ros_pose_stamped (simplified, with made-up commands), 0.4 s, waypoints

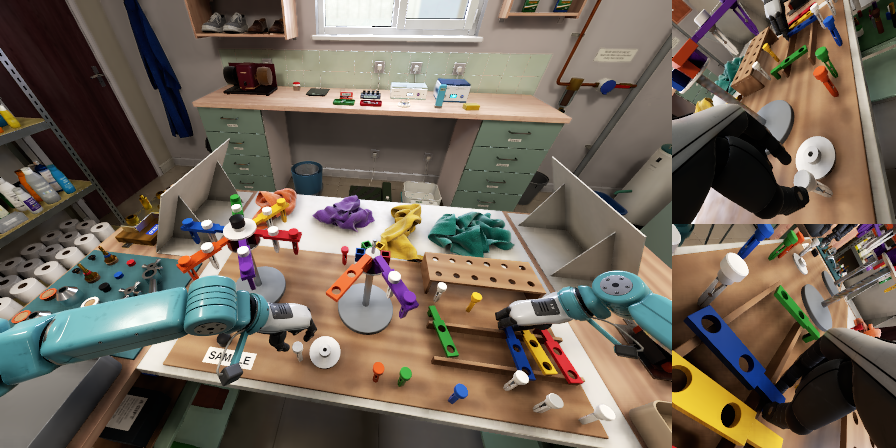R 481 -365 48, 20 0 -98, -1 100 0, 5, tips 15 33 124, 16 61 126, 6 43 74. L 350 126 106, 0 0 -100, -57 82 0, 18, tips 14 -24 124, 15 -70 125, 7 -44 74. Base. Head 8 41. Camera 133 12 630, 75 10 -65, 14 -99 0
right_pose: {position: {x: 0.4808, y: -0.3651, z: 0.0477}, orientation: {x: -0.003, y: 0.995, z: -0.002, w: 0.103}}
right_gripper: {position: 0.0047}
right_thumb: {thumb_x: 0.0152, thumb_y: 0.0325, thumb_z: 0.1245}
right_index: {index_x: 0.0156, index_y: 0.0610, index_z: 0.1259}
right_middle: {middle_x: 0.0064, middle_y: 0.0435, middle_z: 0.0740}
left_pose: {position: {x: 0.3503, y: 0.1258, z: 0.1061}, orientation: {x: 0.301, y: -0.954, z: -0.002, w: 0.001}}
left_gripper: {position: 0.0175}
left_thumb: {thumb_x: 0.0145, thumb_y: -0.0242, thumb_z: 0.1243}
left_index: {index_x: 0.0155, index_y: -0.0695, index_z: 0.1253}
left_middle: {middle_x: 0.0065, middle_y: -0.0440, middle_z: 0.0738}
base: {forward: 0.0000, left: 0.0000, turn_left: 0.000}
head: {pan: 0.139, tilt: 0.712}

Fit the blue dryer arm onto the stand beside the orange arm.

right_pose: {position: {x: 0.4808, y: -0.3651, z: 0.0537}, orientation: {x: -0.005, y: 0.995, z: -0.002, w: 0.101}}
right_gripper: {position: 0.0000}
right_thumb: {thumb_x: 0.0172, thumb_y: 0.0538, thumb_z: 0.1165}
right_index: {index_x: 0.0187, index_y: 0.0392, index_z: 0.1170}
right_middle: {middle_x: 0.0064, middle_y: 0.0435, middle_z: 0.0710}
left_pose: {position: {x: 0.3504, y: 0.1258, z: 0.1071}, orientation: {x: 0.301, y: -0.954, z: -0.002, w: 0.001}}
left_gripper: {position: 0.0176}
left_thumb: {thumb_x: 0.0142, thumb_y: -0.0241, thumb_z: 0.1243}
left_index: {index_x: 0.0154, index_y: -0.0694, index_z: 0.1253}
left_middle: {middle_x: 0.0065, middle_y: -0.0441, middle_z: 0.0739}
base: {forward: 0.0001, left: 0.0005, turn_left: 0.001}
